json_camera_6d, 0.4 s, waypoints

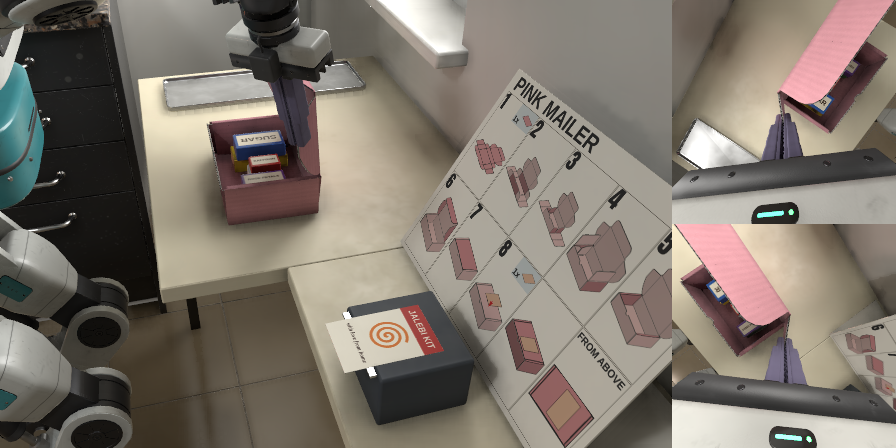R -53 -127 932, 14 67 73, 88 26 -40, 2. L -121 -286 1150, 21 85 49, -55 52 -66, 2. Base. Camera 607, 1 -81 -59
{"right": {"position": [-0.053, -0.127, 0.932], "rotation": [0.454, -0.697, 0.555, 0.880, 0.256, -0.400], "gripper": 0.002}, "left": {"position": [-0.121, -0.286, 1.150], "rotation": [0.811, 0.128, -0.571, -0.545, 0.519, -0.658], "gripper": 0.002}, "base": [0.000, 0.000, 0.000]}

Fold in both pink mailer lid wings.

{"right": {"position": [-0.082, -0.134, 0.951], "rotation": [0.849, -0.505, 0.155, 0.439, 0.510, -0.740], "gripper": 0.004}, "left": {"position": [-0.137, -0.263, 1.127], "rotation": [0.945, -0.285, -0.161, 0.050, 0.612, -0.789], "gripper": 0.004}, "base": [0.000, 0.000, 0.000]}
